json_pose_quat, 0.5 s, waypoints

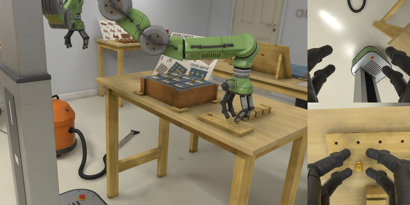R 465 -532 53, 0 0 -100, 0 100 0, 23, tips 18 -20 146, 18 19 146, -18 19 146, -18 -20 146. L 325 512 176, 0 0 -100, 64 -77 0, 83, tips 18 49 146, 18 -50 146, -18 -49 147, -18 50 147. Base. Camera -399 -1126 435, 59 74 -32, 79 -62 4
{"right": {"position": [0.465, -0.532, 0.053], "rotation": [0.001, -0.001, -1.000, -0.002], "gripper": 0.023, "thumb": [0.018, -0.020, 0.146], "index": [0.018, 0.019, 0.146], "middle": [-0.018, 0.019, 0.146], "ring": [-0.018, -0.020, 0.146]}, "left": {"position": [0.325, 0.512, 0.176], "rotation": [0.000, 0.940, 0.342, 0.001], "gripper": 0.083, "thumb": [0.018, 0.049, 0.146], "index": [0.018, -0.050, 0.146], "middle": [-0.018, -0.049, 0.147], "ring": [-0.018, 0.050, 0.147]}, "base": [0.000, 0.000, 0.000]}

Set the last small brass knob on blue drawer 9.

{"right": {"position": [0.466, -0.532, 0.037], "rotation": [0.000, -0.001, -1.000, -0.001], "thumb": [0.018, -0.019, 0.146], "ring": [-0.018, -0.019, 0.146]}, "left": {"rotation": [0.001, 0.940, 0.342, 0.001], "gripper": 0.084, "thumb": [0.018, 0.050, 0.146], "middle": [-0.018, -0.050, 0.146]}}
